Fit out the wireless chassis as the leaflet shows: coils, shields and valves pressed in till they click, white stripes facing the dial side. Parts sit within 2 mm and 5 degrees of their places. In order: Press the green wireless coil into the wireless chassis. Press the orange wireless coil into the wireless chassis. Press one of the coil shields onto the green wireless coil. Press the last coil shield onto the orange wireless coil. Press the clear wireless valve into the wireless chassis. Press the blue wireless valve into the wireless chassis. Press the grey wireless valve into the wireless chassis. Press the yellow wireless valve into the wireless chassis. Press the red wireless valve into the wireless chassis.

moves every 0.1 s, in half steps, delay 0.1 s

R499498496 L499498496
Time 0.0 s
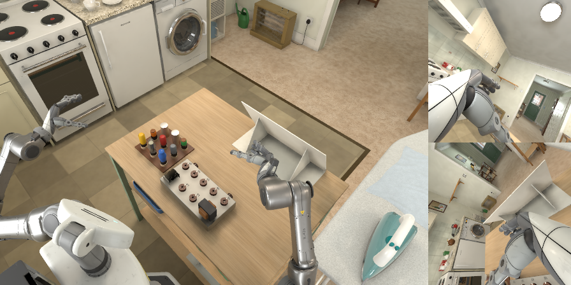C551 R529696405431510572568544559104t509490633i525612635m507613635r489613631e564743298 L371701455589519542531542415104t509510633i525388635m506387635r489387631e293755357

hold
Lr500511501
R501498498 L501498498r499545493
Li501500500r499563468
Lr500553443
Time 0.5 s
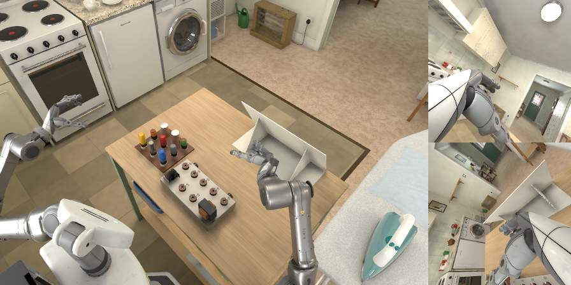C551 R529695405431510572568544559104t509490633i525612635m507613635r489613631e565743298 L371701455589519542531542415104t509510633i525388635m506387635r488419629e293755357

Lr501524450
hold
Lr501500492
hold
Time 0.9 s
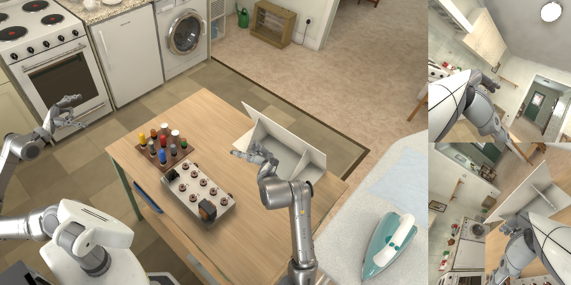C551 R529695405431510572568544559104t509490633i525612635m507613635r489613631e564743298 L371701455589519542531542415104t509510633i526388635m506387635r489457573e293755357

R499496496 L499494496
R499490496e500492500 L499488496e499490502
R499480496e500482500 L501480498e499480502
R501470498e500472500 L501470498e502470501
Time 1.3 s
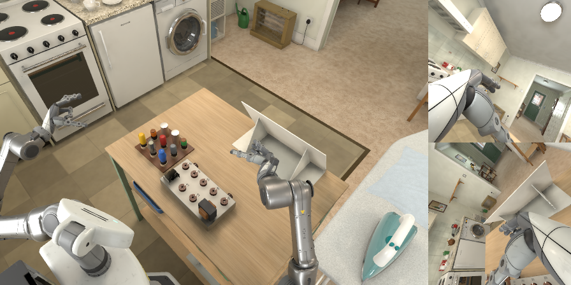C551 R529694405431510572568544559104t509490633i525612635m507613635r489613631e565742298 L371699455589519542531542415104t509510633i526388635m506387635r489457571e293754357

R501462498e498464499 L499462496e502464501
R501454496e499458502 L499454496e499456502
R499448496e501452503 L499446496e496450505
R499448497e501452503 L501446498e496450505
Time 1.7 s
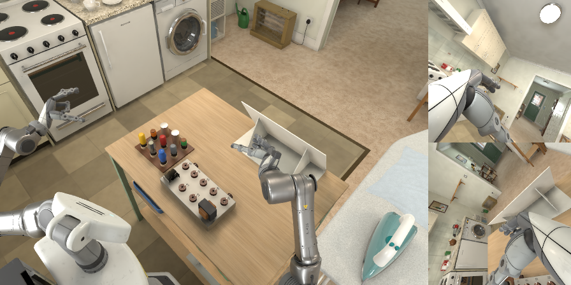C551 R529686405431510572568544559104t509490633i525612635m507613635r489613631e565735298 L371691455589519542531542415104t509510633i526388635m506387635r489457571e293746357

R499452497e499454502 L499450497e499452504
R501454496e500458500 L499454497e499456502
R501456496e500460500 L499456496e499456502
R501458496e500462500 L501458496e499458502
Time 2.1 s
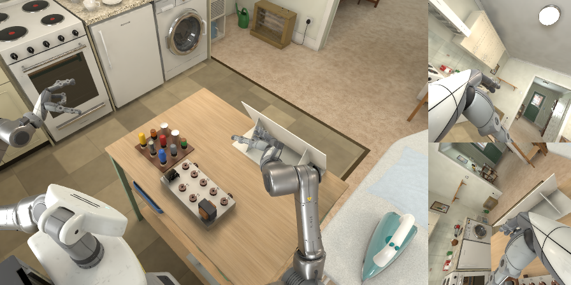C551 R529676405431510572568544559104t509490633i525612635m507613635r489613631e565725298 L371681455589519542531542415104t509510633i526388635m506387635r489457571e293736358

R499460496e500462500 L501460496e500460500
R499458497e500460500 L501456498e499458502
R499458497e500460500 L499456497e501458503
R501454496e499458502 L499454496e499456502
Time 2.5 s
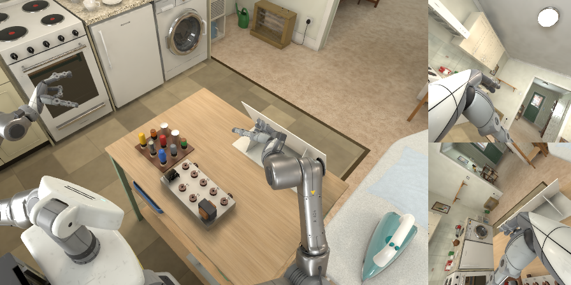C551 R529667405431510572568544559104t509490633i525612635m507613635r489613631e565716298 L371672455589519542531542415104t509510633i526388635m506387635r489457571e292728358

R501456496e500460500 L499456496e500458500
R499454496e500458500 L501454496e499456502
R499458496e500460500 L501456496e500458500
R501456496e500458500 L499456496e499456502
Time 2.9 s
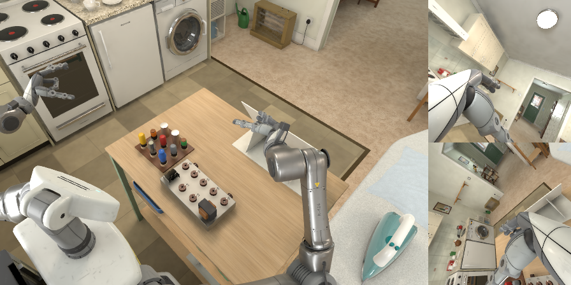C551 R529658405431510572568544559104t509490633i525612635m507613635r489613631e565707298 L371663455589519542531542415104t509510633i526388635m506387635r489457571e293719358

R501458498e500460500 L499458497e499458502
R499460497e500462500 L499460497e500460500
R499460496e500462500 L501458496e502460501
R499454496e500458500 L499454496e499456502
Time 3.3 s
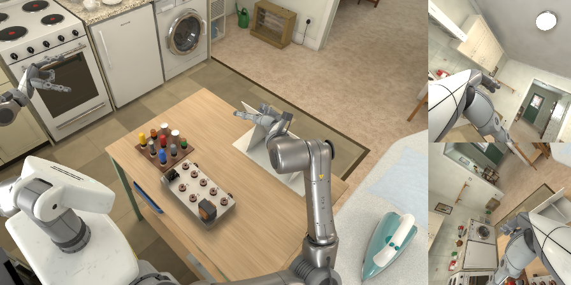C551 R529650405431510572568544559104t509490633i525612635m507613635r489613631e565698298 L371655455589519542531542415104t509510633i526388635m506387635r489457571e292710357

R501454496e499458502 L499454496e499456502
R501456496e499460502 L499456496e499458502
R499458496e500460500 L501458496e499458502
R499458496e500460500 L501458496e499458502
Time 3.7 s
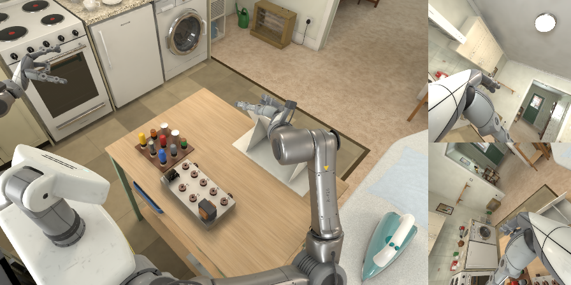C551 R529641405431510572568544559104t509490633i525612635m507613635r489613631e565690298 L371646455589519542531542415104t509510633i526388635m506387635r489457571e293701357

R499458496e500460500 L499458497e499458502
R501460496e500462500 L499460497e501462503
R499466496e498468499 L499464496e503466499
R499474496e497474497 L499472496e503472497
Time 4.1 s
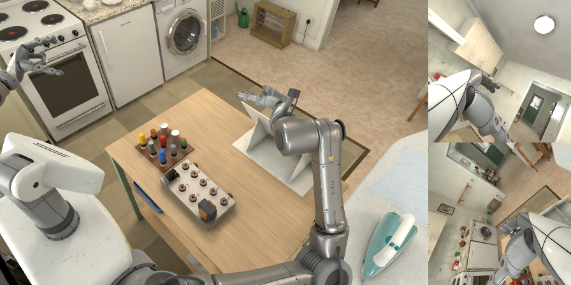C551 R529632405431510572568544559104t509490633i525612635m507613635r489613631e565681298 L371638455589519542531542415104t509510633i526388635m506387635r489457571e293693358

R499484496e499484497 L499484496e503482499
hold
L501496496
R501496498
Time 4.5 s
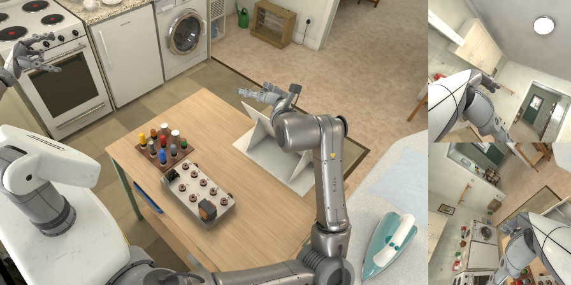C551 R529630405431510572568544559104t509490633i525612635m507613635r489613631e565677298 L371635455589519542531542415104t509510633i526388635m506387635r489457571e293689357

hold
hold
B500500498
B501500491
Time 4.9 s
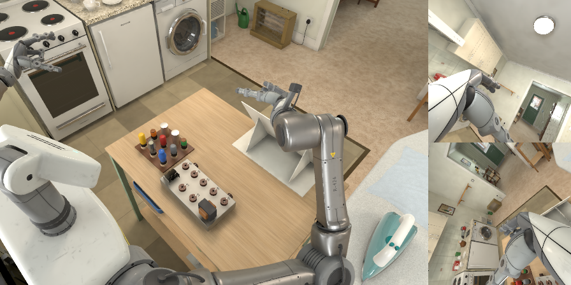C551 R529630405431510572568544559104t509490633i525612635m507613635r489613631e565677298 L371635455589519542531542415104t509510633i526388635m506387635r489457571e293689357

B502500479
B503500465
B504500452
B505500441
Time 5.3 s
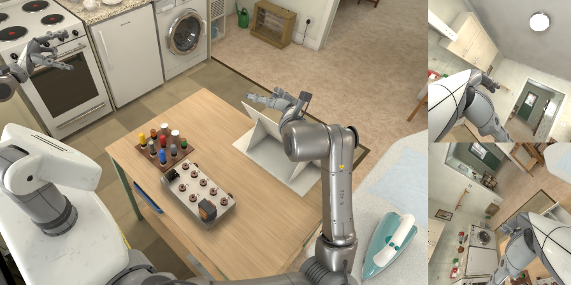C551 R537630397437511577572544553104t509490633i525612635m507613635r489613631e565677290 L383635459592519535524542413104t509510633i526388635m506387635r489457571e297689364

B506499432
B507499426
B507500423
B507500423
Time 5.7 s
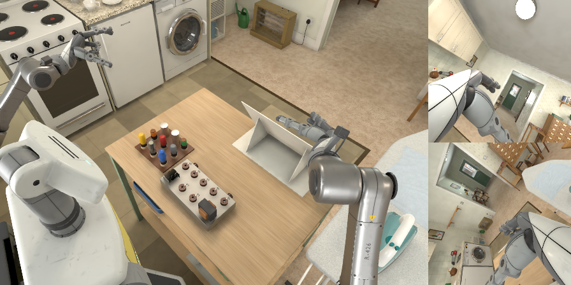C551 R556630372454510588582544538104t509490633i525612635m507613635r489613631e562677263 L418635464597519516506542410104t509510633i526388635m506387635r489457571e313689387

B506499425
B506499430
B505500437
B505500447
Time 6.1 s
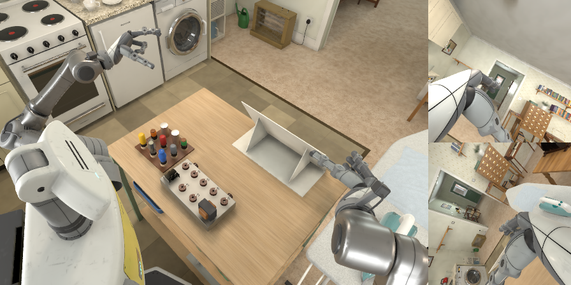C551 R571630343473510596588544520104t509490633i525612635m507613635r489613631e553677234 L455635461598519495487542410104t509510633i526388635m506387635r489457571e337689409

B504500459
B503500473
B501500487
hold
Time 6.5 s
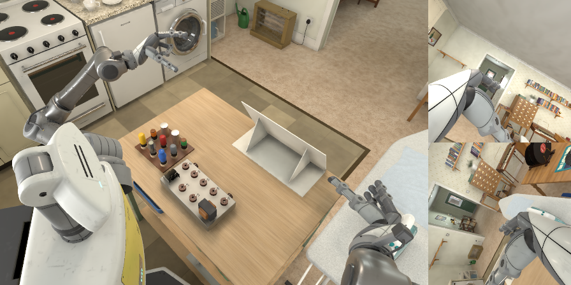C551 R576630327484510598589544510104t509490633i525612635m507613635r489613631e544677218 L473635457597519484477542412104t509510633i526388635m506387635r489457571e353689420

hold
hold
hold
hold
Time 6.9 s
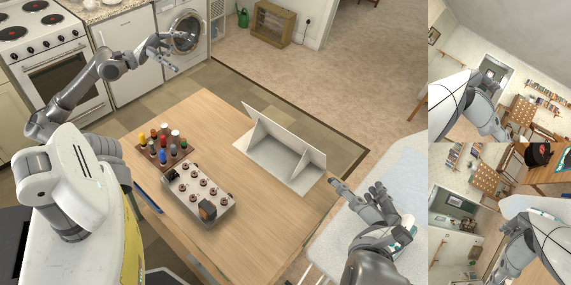C551 R575630327484510598589544510104t509490633i525612635m507613635r489613631e544677218 L473635457597519484478542412104t509510633i526388635m506387635r489457571e353689420

hold
hold
L497492497t500497501i500502501m500501500
L497488497t501494501i500505501m500505500
L499490497t501491501i500508501m500508500
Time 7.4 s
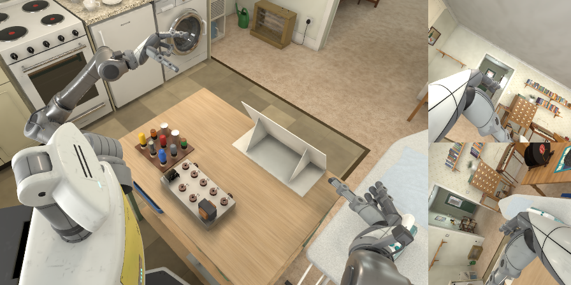C551 R575630327484510598589544510104t509490633i525612635m507613635r489613631e544677218 L473635457597519484478542412104t509510633i526388635m506388635r489457571e353689420

L499494497t502490500i500508499m500510500
Lt502491499m500510500
Lt501491500i500502498m500511500
Lt501491500i500503499m500511500
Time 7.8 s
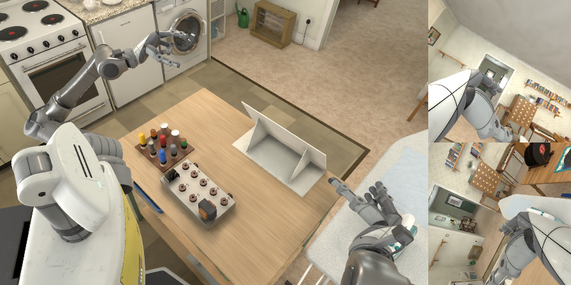C551 R575630327484510598589544510104t509490633i525612635m507613635r489613631e544677218 L473634458597519484478542412082t511497634i526400636m506399635r489457571e353688421

Lt502490500i500507500m500511500
L496496494t502490500i500510500m500511500
Lt502490500i500511500m500511500
L496496494t501492500i500511500m500505500
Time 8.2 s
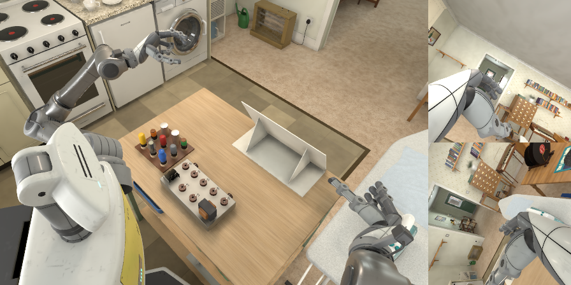C551 R575630327484510598589544510104t509490633i525612635m507613635r489613631e544677218 L473633457597519484478542412060t513486634i526407635m506413635r489457571e353688421

Lt500498500i500511500m500505500
Lt500498500i500505500
Lt500501500i500501500m500501500
Lt501489498i500504499m500505498r500499499
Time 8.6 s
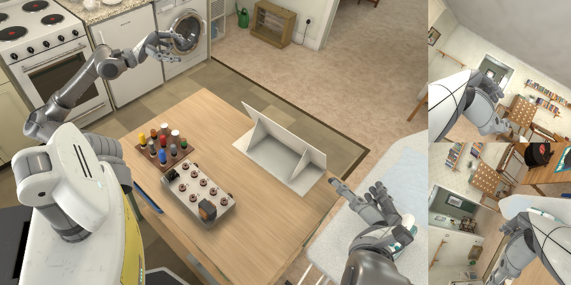C551 R575630327484510598589544510104t509490633i525612635m507613635r489613631e544677218 L473633457597519484478542412043t514479634i526419635m506421635r489457571e353688421

L501498496t500499500i500502500m501500500r500499500
L506500494496504501500t500497500i500502500m500502500
L512500491489508500500t499504501m500498501e516504516
L520502490485510499500e524510523
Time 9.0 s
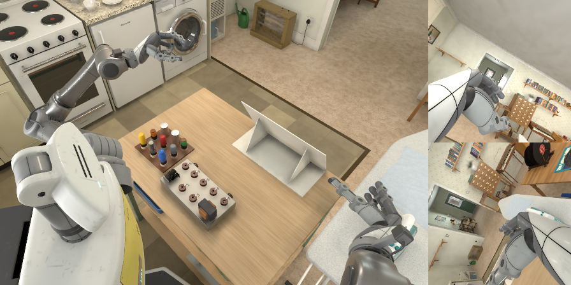C551 R575630327484510598589544510104t509490633i525612635m507613635r489613631e544677218 L474634456597519482476540412037t514476634i526421635m507423635r489456571e353687421

L530504487483514500500r500501500e532512530
L536504481478518503500e540510537
L543502475473522503500e546510544
L549502469471524505500e555508549
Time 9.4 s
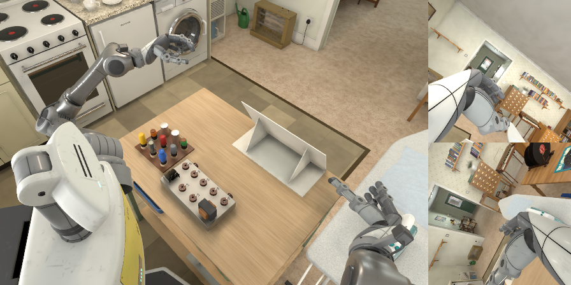C551 R575630327484510598589544510104t509490633i525612635m507613635r489613631e544677218 L481634453594516469465527410040t514477634i526421635m507422635r489457571e360690427

L552502467472524507500e563508550
L555502471475522510500e571506553
L556504480481518512500e575504552
L559506495490510516500e581502552
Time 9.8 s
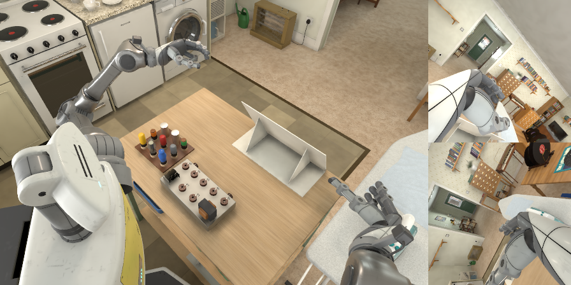C551 R575630327484510598589544510104t509490633i525612635m507613635r489613631e544677218 L492636447586513451449507414040t514478634i526422635m507421635r489457571e373692437

L563508514500502517500e585500549
L566508530507494517500e592500545
L569506539507488515500e593494542
L578508538500488517500e596488540
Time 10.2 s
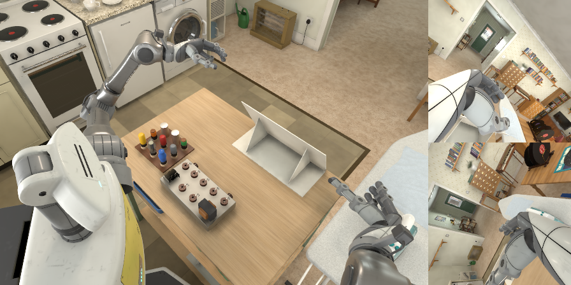C551 R575630327484510598589544510104t509490633i525612635m507613635r489613631e544677218 L506638451584522450448500414040t514478634i526422635m507421635r489457571e391693447

L589520523484496520500e599482537
L605542497462506525500e604486530
L614560472443514529500e605490522
L614568453438516531500e607488516
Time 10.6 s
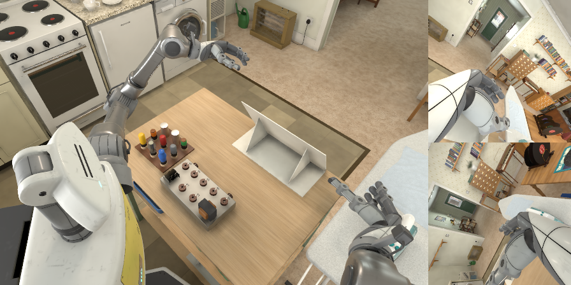C551 R575630327484510598589544510104t509490633i525612635m507613635r489613631e544677218 L526645453579526444449477417040t514478634i526422635m507421635r489457571e412690454

L611568444439514536500
L603566437443512541500
L595564436448508545500e597466507
L586560437453504549500e594460504
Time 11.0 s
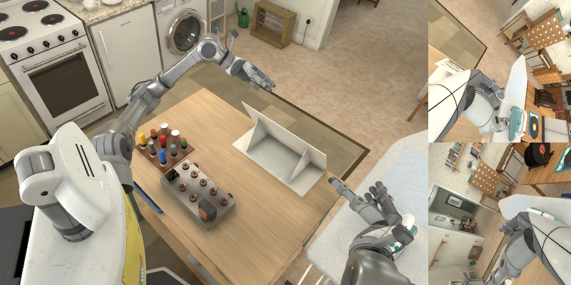C551 R575630327484510598589544510104t509490633i525612635m507613635r489613631e544677218 L549659441566518427455431443040t514478634i526422635m507421635r489457571e433687456

L576558442459500551500e593454501
L567554447464498553500e590450498
L558548457471492553500e582446495
L548542466477488553500e577444491
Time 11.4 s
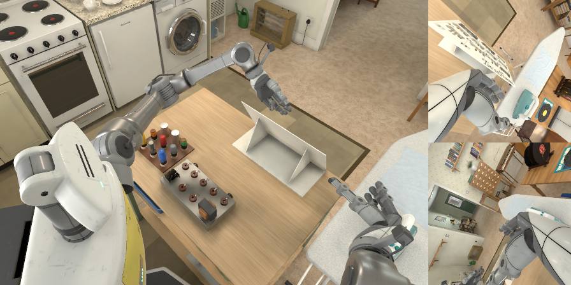C551 R575630327484510598589544510104t509490633i525612635m507613635r489613631e544677218 L565671429559519421486407467040t514478634i526422635m507421635r489457571e452678456

L536534477482484551500e572442489
L528526487486482550500e566438487
L522520497492478548500e558434487
L516514508495476543500e554440485
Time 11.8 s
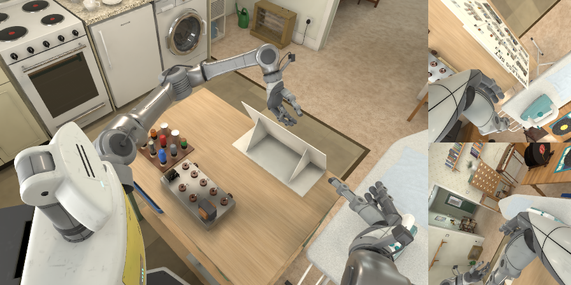C551 R575630327484510598589544510104t509490633i525612635m507613635r489613631e544677218 L573679426558531425525405480040t514478634i526422635m507421635r489457571e466666455

L510506519501474540500e548440483
L505506529510474538500e544442484
Re500502500 L496504541521478535500e541440481
L488504551531480532500e535444480
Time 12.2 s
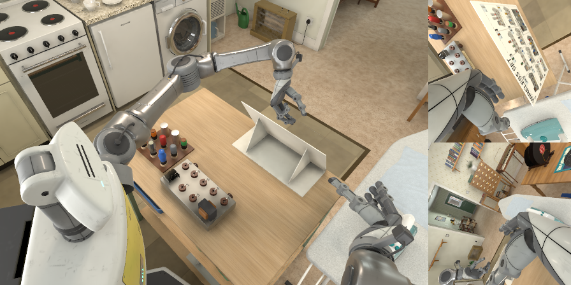C551 R575630327484510598589544510104t509490633i525612635m507613635r489613631e544677218 L575683432559551438554417485040t514478634i526422635m507421635r489457571e474653452

L483498560536482530500e531442479
L480492563536484525500e528450480
L479486560534484523500e528458480
L478482556531484520500e526460481
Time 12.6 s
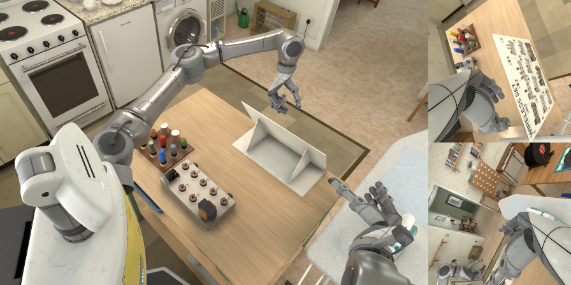C551 R575630327484510598589544510104t509490633i525612635m507613635r489613631e544677218 L572683446554574460572435475040t514478634i526422635m507421635r489457571e479641449

L477480547528486516500e521466484
L480478539523488514500e519472483
L483480530518490510500
L486484521513494507500
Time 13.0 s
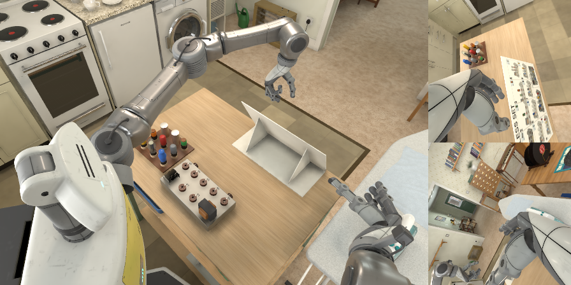C551 R575630327484510598589544510104t509490633i525612635m507613635r489613631e544677218 L568680457547586479581448473040t514478634i526422635m507421635r489457571e481633446

L490490511509496505500
hold
hold
hold
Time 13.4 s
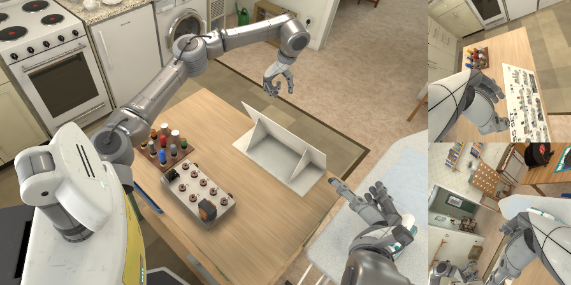C551 R575630327484510598589544510104t509490633i525612635m507613635r489613631e544677218 L566678460545588485583452472040t514478634i526422635m507421635r489457571e481631446

L482504498499494502500t501497500i500502500m500503500
L460508501498488506500t500494499m500502499
L433516504497478509500t502481496i499508499m500508498r500499498
L414522503496470511500t500499500i500501500m501500500r500499500
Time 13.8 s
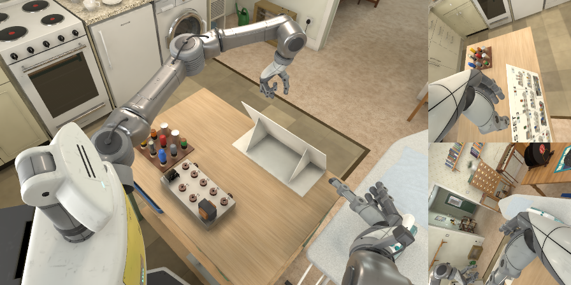C551 R575630327484510598589544510104t509490633i525612635m507613635r489613631e544677218 L559681461543589488587455480029t515470633i525425635m507425634r489457571e476632449

L403526504495466513500t500491498i500505499m500505499r500500499
L398526506495466515500t498509502i501497501m500497502r500500501
L398528506494466517500m500498501
L399528504492464516500r500500501
